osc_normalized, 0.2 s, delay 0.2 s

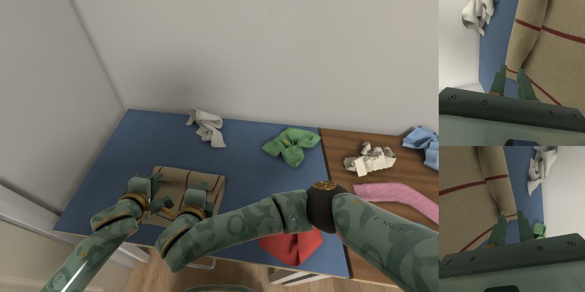R 390 46 851, 81 -13 -57, 56 -11 82, 22. L 428 189 835, 81 -13 -58, -57 9 -82, 22. Base. Head 0 52. Camera 135 0 1383, 62 0 -79, 0 -100 0

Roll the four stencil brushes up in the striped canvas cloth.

[0.000, 0.000, 0.000, 0.000, 0.000, 0.000, 0.60, -0.028, 0.000, 0.025, 0.000, 0.000, 0.000, 0.60, 0.000, 0.000, 0.000, 0.000, 0.000]
